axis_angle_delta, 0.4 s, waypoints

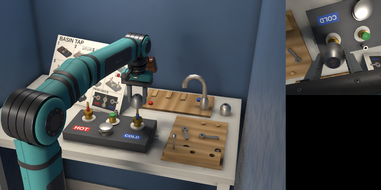R 603 -66 160, 0 1 -100, -3 100 1, 46. Camera -547 -460 837, 84 27 -47, 31 -95 0

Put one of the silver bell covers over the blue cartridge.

position: 0.0 0.0 -3.1; gripper: 3.6
